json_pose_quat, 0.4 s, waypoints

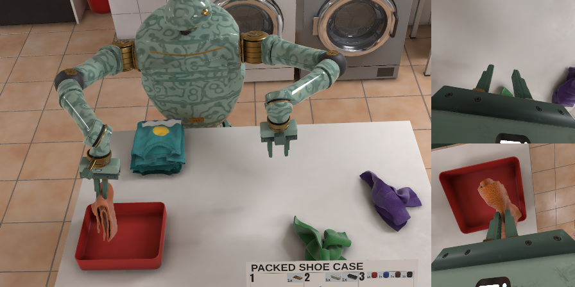R 686 -252 192, 23 -13 -97, -2 -99 13, 9. L 519 291 162, 0 0 -100, -4 100 0, 39. Base. Camera 1760 192 1455, -71 -6 -71, 0 100 -8
{"right": {"position": [0.686, -0.252, 0.192], "rotation": [0.064, 0.991, -0.001, 0.114], "gripper": 0.009}, "left": {"position": [0.519, 0.291, 0.162], "rotation": [0.001, 0.020, -1.000, 0.001], "gripper": 0.039}, "base": [0.000, 0.000, 0.000]}

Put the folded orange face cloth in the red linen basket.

{"right": {"position": [0.706, -0.270, 0.159], "rotation": [0.064, 0.994, -0.002, 0.088], "gripper": 0.004}, "left": {"position": [0.518, 0.291, 0.162]}}
